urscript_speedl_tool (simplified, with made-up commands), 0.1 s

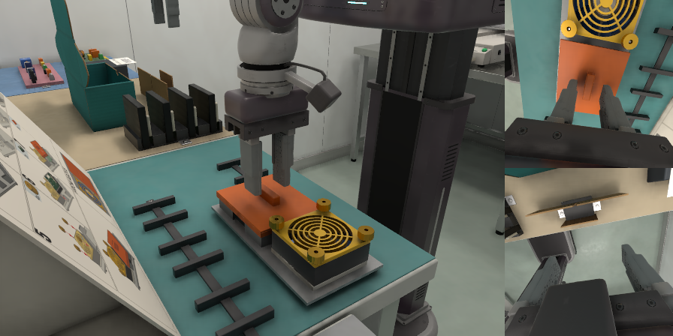R -225 114 1093, 0 100 0, -52 0 85, 94. L 16 251 471, 0 100 -1, -85 0 -52, 35. Base. Camera 1173, -1 45 90, 100 2 0

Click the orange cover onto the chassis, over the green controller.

right: speedl(in_tool([0.000, 0.000, 0.000, 0.00, 0.00, 0.00]), a=5)
right: rq_move(0)
left: speedl(in_tool([0.022, -0.007, -0.180, 0.00, 0.00, 0.00]), a=5)
left: rq_move(161)
set_base([0.000, 0.000, 0.00])
